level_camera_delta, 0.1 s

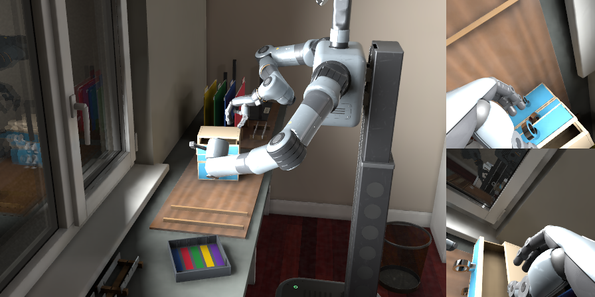R 50 692 1990, -22 97 12, -83 -25 49, 24, tips 17 26 123, 25 67 125, 6 67 124, -13 40 66. L -28 789 1891, 4 -1 100, 4 -100 -1, 55, tips 17 -11 124, 27 -82 125, 6 -83 124, -13 -40 66. Base. Camera 967, 0 37 93, 100 -1 0

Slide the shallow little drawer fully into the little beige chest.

R500500500500500500501t500500500i500499500m500501500r500500499 L502485496491501500499t500500500i500500500m500500500r500500500 B500500500
